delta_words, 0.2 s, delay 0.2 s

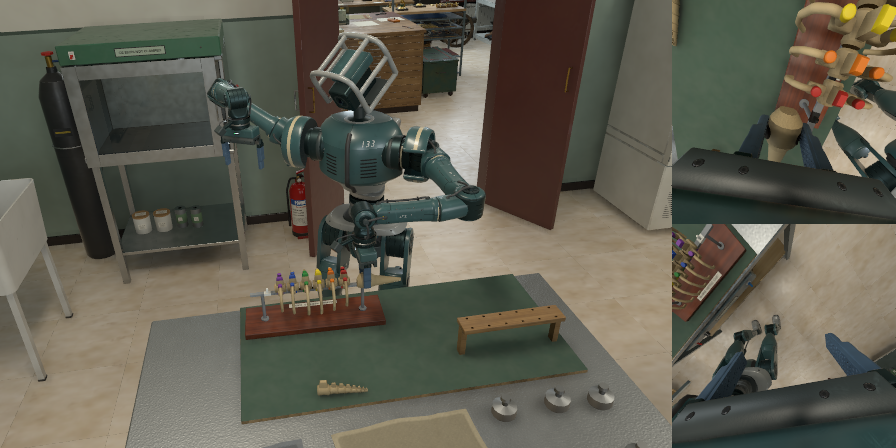R -316 665 1608, 0 100 0, -93 0 36, 110. L 53 900 1281, 1 100 0, -18 0 98, 42. Base. Camera 1079, -2 49 87, 100 3 0

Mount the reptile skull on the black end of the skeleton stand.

R right 0 L left 8 up 3 near 2 cw 3 close 10
